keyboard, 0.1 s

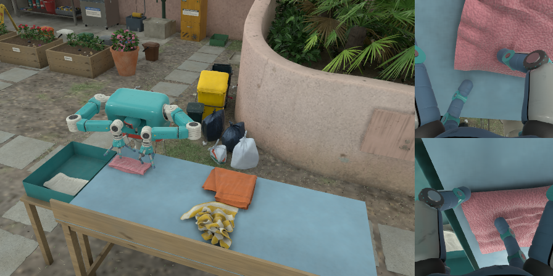R -515 1266 1719, 1 100 -4, 31 -4 -95, 44, tips 0 -29 123, 96 0 109, 0 29 123, -96 0 109. L -329 1266 1658, -5 100 -2, -78 -5 -62, 45, tips 0 29 123, 94 0 111, 0 -29 123, -96 0 108. Base. Camera 2095, 3 54 84, 100 -5 0

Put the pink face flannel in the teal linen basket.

R> f4 s1 L> a1 f3
